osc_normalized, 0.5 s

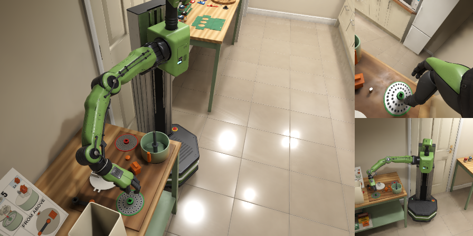R 409 -641 133, -1 5 -100, 90 43 1, 62, tips 15 8 125, 24 85 126, 7 86 125, -10 40 66. Base. Camera 909 -926 1035, -47 55 -69, 74 67 2

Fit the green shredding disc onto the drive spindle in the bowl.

[0.002, 0.002, -0.320, 0.000, 0.000, 0.000, -0.30, 0.000, 0.000, 0.000, 0.000, 0.000, 0.000, 0.000, 0.000, 0.000, 0.000, 0.000, 0.000, 0.000, 0.000, 0.000]
